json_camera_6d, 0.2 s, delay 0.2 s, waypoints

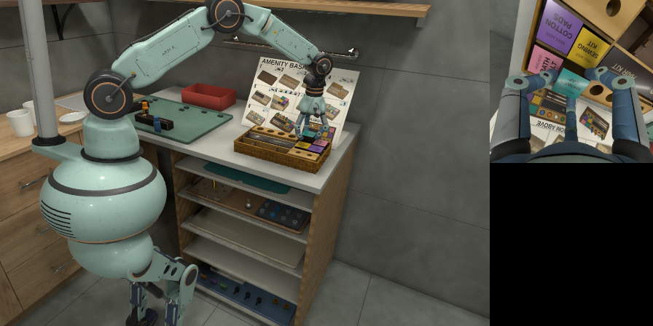R 229 -103 1179, -3 86 50, -87 -27 41, 48, tips 0 -31 146, 28 15 146, -28 15 146. Base. Camera 1390, 2 -87 -50
{"arm": {"position": [0.229, -0.103, 1.179], "rotation": [-0.490, 0.425, -0.761, -0.871, -0.268, 0.411], "gripper": 0.048, "thumb": [0.000, -0.031, 0.146], "index": [0.028, 0.015, 0.146], "middle": [-0.028, 0.015, 0.146]}, "base": [0.000, 0.000, 0.000]}

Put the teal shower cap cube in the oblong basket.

{"arm": {"position": [0.229, -0.102, 1.180], "rotation": [-0.490, 0.424, -0.762, -0.871, -0.258, 0.417], "gripper": 0.033, "thumb": [0.000, -0.030, 0.145], "index": [0.023, 0.014, 0.145], "middle": [-0.024, 0.014, 0.145]}, "base": [0.000, 0.000, 0.000]}
